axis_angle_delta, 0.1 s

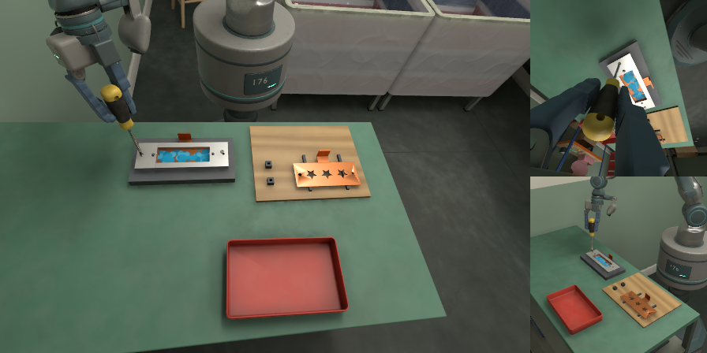R 353 -443 180, 26 5 -96, -36 93 -5, 30. Base. Camera 818 -427 604, -41 33 -85, 47 88 11

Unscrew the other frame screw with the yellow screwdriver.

position: -0.2 -0.7 -0.3; rotation: -0.01 0.00 1.00 29.0; gripper: 0.0
base: 0.0 0.0 0.0
